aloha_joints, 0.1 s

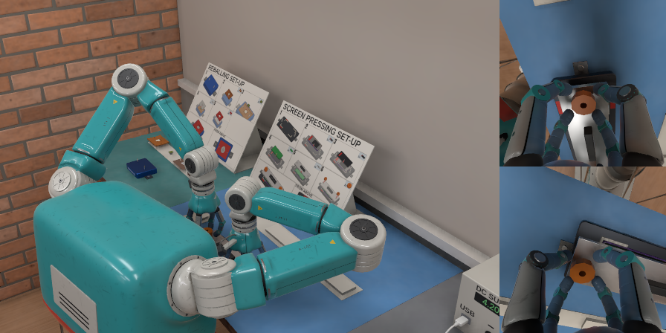R joints 90 50 -57 141 -76 96 -121, 269 -138 58, -1 0 -100, 63 78 0, 40, tips 0 -27 123, 27 0 123, 0 27 123, -27 0 123. L joints 136 41 -106 124 -58 55 116, 312 57 60, 0 -1 -100, 91 42 -1, 40, tips 0 27 123, 27 0 123, 0 -27 123, -27 0 123. Torso joints 293. Base. Camera -498 -955 938, 62 63 -47, 71 -71 -3
[2.376, 0.711, -1.856, 2.159, -1.008, 0.959, 2.028, 0.32, 0.000, 0.027, 0.123, 0.027, 0.000, 0.123, 0.000, -0.027, 0.123, -0.027, 0.000, 0.123, 1.564, 0.881, -1.003, 2.458, -1.322, 1.669, -2.105, 0.32, 0.000, -0.027, 0.123, 0.027, 0.000, 0.123, 0.000, 0.027, 0.123, -0.027, 0.000, 0.123, 0.293, 0.000, 0.000, 0.000]

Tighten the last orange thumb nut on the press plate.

[2.459, 0.683, -1.941, 2.153, -0.925, 0.891, 2.452, 0.32, 0.000, 0.027, 0.124, 0.027, 0.000, 0.122, 0.000, -0.027, 0.123, -0.027, 0.000, 0.123, 1.529, 0.861, -0.960, 2.459, -1.328, 1.710, -2.619, 0.32, 0.000, -0.027, 0.123, 0.026, 0.000, 0.123, 0.000, 0.027, 0.123, -0.027, 0.000, 0.123, 0.292, 0.000, 0.000, 0.000]
